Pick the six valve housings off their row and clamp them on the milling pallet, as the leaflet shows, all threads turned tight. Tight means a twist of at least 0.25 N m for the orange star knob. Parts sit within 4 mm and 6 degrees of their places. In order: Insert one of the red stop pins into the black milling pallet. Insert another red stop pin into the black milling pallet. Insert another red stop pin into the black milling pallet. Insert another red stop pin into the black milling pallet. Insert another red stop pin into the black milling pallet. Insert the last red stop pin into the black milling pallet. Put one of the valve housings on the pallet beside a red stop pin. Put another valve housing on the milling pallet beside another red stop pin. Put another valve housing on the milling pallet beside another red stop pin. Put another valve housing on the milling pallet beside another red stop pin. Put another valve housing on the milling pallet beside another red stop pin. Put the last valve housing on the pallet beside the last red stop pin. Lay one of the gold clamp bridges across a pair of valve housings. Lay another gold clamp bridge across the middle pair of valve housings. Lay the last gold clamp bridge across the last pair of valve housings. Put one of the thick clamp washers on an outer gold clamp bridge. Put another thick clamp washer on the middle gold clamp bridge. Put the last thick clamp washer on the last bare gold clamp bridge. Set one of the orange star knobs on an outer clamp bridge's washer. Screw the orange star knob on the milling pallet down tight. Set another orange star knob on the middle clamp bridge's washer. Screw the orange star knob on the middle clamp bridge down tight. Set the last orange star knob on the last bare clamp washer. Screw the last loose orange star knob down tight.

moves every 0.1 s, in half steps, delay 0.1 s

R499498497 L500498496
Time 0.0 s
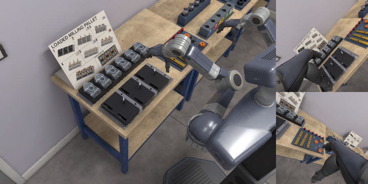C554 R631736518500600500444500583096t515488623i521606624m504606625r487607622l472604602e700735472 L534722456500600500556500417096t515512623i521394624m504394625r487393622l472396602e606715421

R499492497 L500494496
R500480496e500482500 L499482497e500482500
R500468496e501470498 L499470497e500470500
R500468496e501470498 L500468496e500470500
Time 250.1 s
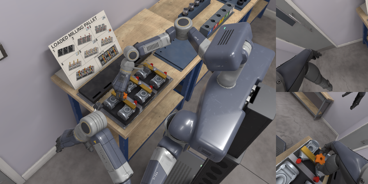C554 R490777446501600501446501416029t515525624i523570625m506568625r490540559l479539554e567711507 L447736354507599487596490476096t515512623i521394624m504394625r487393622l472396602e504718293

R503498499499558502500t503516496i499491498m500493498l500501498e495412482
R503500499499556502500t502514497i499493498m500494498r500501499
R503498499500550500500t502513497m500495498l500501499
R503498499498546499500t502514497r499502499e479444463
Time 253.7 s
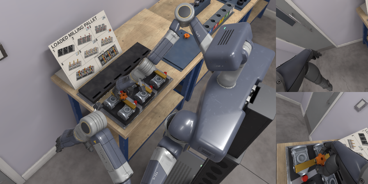C554 R490778446501600501401501486043t515518624i524576625m507576625r490541565l478539559e562687498 L447736354507599487596490476096t515512623i521394624m504394625r487393622l472396602e504718293

R501498503499456502500
R498498504500456500500e522550536
R501498503500452500500
R504500502498446499500
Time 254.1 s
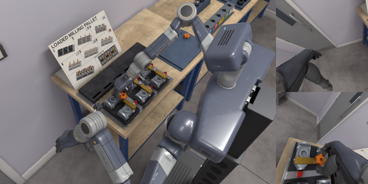C554 R490778446500600501412501453043t515518624i524576625m507576625r490540566l479539560e566688502 L447736354507599487596490476096t515512623i521394624m504394625r487393622l472396602e504718293

R504500500500442500500
R503498499500442500500
R503498499500432500500e485568495
R503500499500418500500
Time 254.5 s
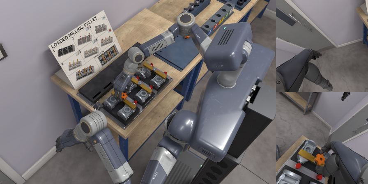C554 R490777446501600500439501421043t515518624i524576625m507576625r490540566l479539560e568708507 L447736354507599487596490476096t515512623i521394624m504394625r487393622l472396602e504718293

R503500499499406502500e443548460
R502500501500396500500
R504500502500392500500e414508426
R504500500500390500500
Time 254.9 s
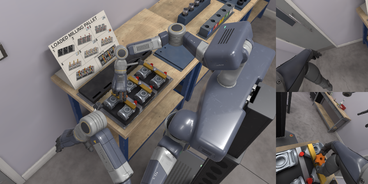C554 R490778446500600500507500400043t515518624i524576625m507576625r490540566l479539560e558718500 L447736354507599487596490475096t515512623i521394624m504394625r487393622l472396602e504718293

R502496501502388501500e417490399
R502498501502388501500
R502498501502406501500
R504498500504450500500
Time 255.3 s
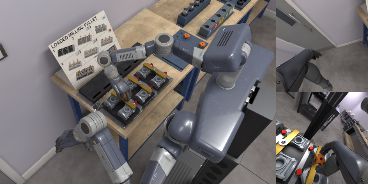C554 R489778446500600498578499437043t515518624i524576625m507576625r490540566l479539560e541717480 L447736354507599487596490476096t515512623i521394624m504394625r487393622l472396602e503719294

R504498502504486500500
R503498503502498501500
R503498503
hold
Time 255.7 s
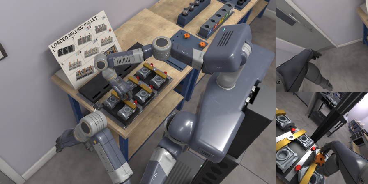C554 R490777446500600499586499448043t515518624i524576625m507576625r490540566l479539560e537717473 L447736354507599487596490476096t515512623i521394624m504394625r487393622l472396602e503718294

Rt500505500i500495500m500495500
hold
Rt500505500i500495500m500495500
R504500502t500504500i500495500m500495500
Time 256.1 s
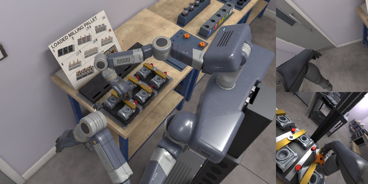C554 R490777446500600500586500448035t515522624i524571625m507571625r490540566l479539560e537717473 L447736354507599487596490476096t515512623i521394624m504394625r487393622l472396602e503718294

Rt500504500i501500500m500495500
Rt501502499i500498499m500498499
R504500502500516500500t501510498i499495499m499495498r500501498l500500498
R504500502502560501500t502515496i499492498m499493497r500500497
R504500502502596501500r500500497l501500497e555514589
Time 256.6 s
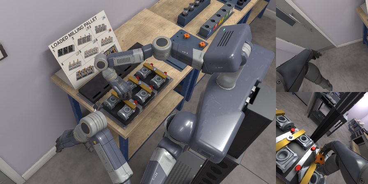C554 R490778446500600500583500444031t515524624i524570625m506569625r490540565l479539559e538717474 L447736354507599487596490476096t515512623i521394624m504394625r487393622l472396602e503718294

R504500502499608502500t502516496i499492498m500493497r500500497e570508600
R504498502497610501500t502517496i498491498m500492497r500500497l501501498
R504498502499612502500t503519495i498490498m500491497r500500497l500500498e585504585
R504498502499612502500r500500497l500500498e586486574
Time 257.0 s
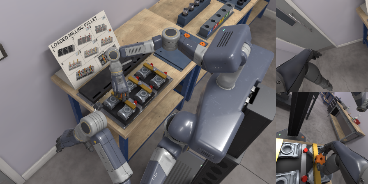C554 R490778446500600501522501402029t514525624i524570625m506569625r490540562l479540556e552719495 L447736354507599487596490475096t515512623i521394624m504394625r487393622l472396602e503719294

R504500500499608502500l500500498
R503498499499600502500r500501497l500501498e554440536
R503498499499582502500e527416514
R503500499499566502500l500501498
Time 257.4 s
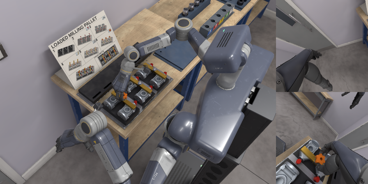C554 R490778446501600501445501417029t514525624i524569625m506568625r490540558l479540553e567712507 L447736354507599487596490475096t515512623i521394624m504394625r487393622l472396602e503719294

R503500499499560502500t502515496i499492498m500493498r500501499
R503500499499556502500t502513497i499493498m500494498e483402464
R503500499500552500500r500501499l500501499e477414457
R504500500498548499500r500501499e481454468
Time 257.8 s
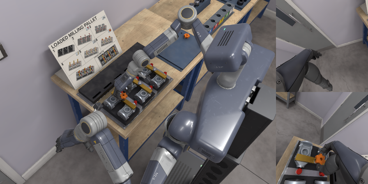C554 R490778446500600501413500450029t514524624i524569625m506568625r490541557l478541552e567692503 L447736354507599487596490476096t515512623i521394624m504394625r487393622l472396602e503719294

R504500500498548499500t503515497r499502499e489496491
R503498499500550500500t504518495i499492498m500492497
R503500499500562500500t504520495i499490498m500491497
R503500499500578500500
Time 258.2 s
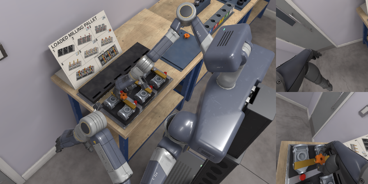C554 R490778446500600500401501484029t514525624i524569625m506569625r490543556l478542551e564687499 L447736354507599487596490476096t515512623i521394624m504394625r487393622l472396602e503718294

R501498498499590502500i498490498
R500498500499600502500e436520446
R500498500500608500500
R500498500503612499500e430528426
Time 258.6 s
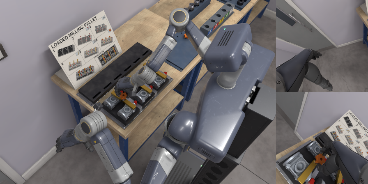C554 R490778446500600499412500547029t513524624i524569625m507568625r489543556l478542551e554691492 L447736354507599487596490476096t515512623i521394624m504394625r487393622l472396602e503719294

R502498501501614498500e437532425
R502500501500614500500t506521494
R502498501501598498500e460538441
R502498501501556498500
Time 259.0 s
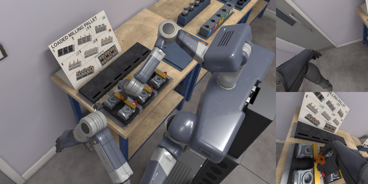C554 R490778446499600500475500597029t513524624i523568625m506568625r489543556l478542551e541698478 L447736354507599487596490476096t515512623i521394624m504394625r487393622l472396602e503718294

hold
hold
hold
Rt504513497i499494499m500494498
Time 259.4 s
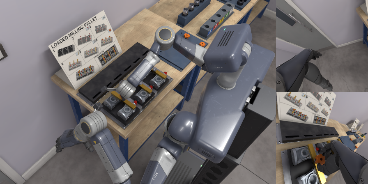C554 R490778446499600500499500600029t513524624i523569625m506568625r489543556l478542551e538701473 L447736354507599487596490476096t515512623i521394624m504394625r487393622l472396602e503718294

Rt501503500i500499500m500499500
Rt500499500i500501500m500501500
R502500501500494500500t500498500i500502500m500502500
R504500502499456497500t501497500i500504500m500503500
R504500502499414497500t501495500i500505500m500505500r500499501l500500501e533466549
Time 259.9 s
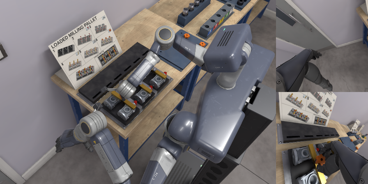C554 R489778446499600501493499600034t512522624i523571625m506571625r489543556l478542551e538700474 L447736354507599487596490476096t515512623i521394624m504394625r487393622l472396602e503718294

R506498501500394500500t501496500m500505500r500498504l501498504
R508498501500390500500t501498500r500499503l501497504e556468568
R506500501500390500500m500501500r500499506l500499503e565474572
R504500500498392499500t501500500l500500502
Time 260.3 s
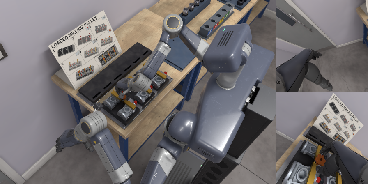C554 R490778446500600501424500565043t514518624i523575625m506576626r490542559l478540554e547693486 L447736354507599487596490476096t515512623i521394624m504394625r487393622l472396602e503719294

R503498499498400499500e566488559
R502498501500408500500r500500502l501500502
R504500502500420500500r500500502e539476521
R502498501498438499500r500500502l500500502e522472505
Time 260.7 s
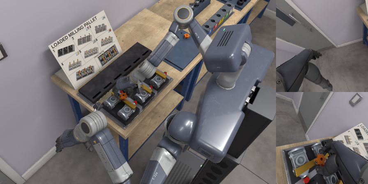C554 R490778446501600501400501497043t514518624i523575625m506576626r490541564l478540557e561690498 L447736354507599487596490475096t515512623i521394624m504394625r487393622l472396602e503719294

R499496502497450501500l500500502
R501498503497454501500r500499501
R501500503499452502500e523560538
R501500503500448500500l501499501
